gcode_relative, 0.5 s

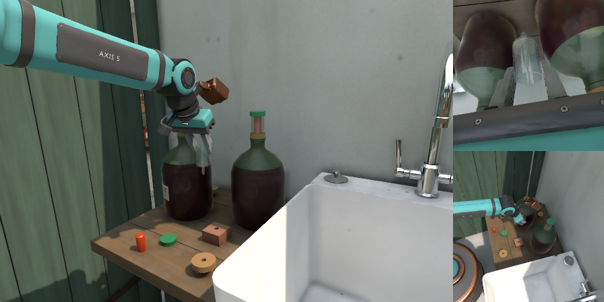R 662 -48 252, 49 0 -87, 0 100 0, 37. Base. Camera -7 -453 446, 87 43 -25, 43 -90 -3

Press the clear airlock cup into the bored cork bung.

G91 G1 X40.4 Y56.9 Z91.5 A-0.3 B0.4 C-0.1 S0.0
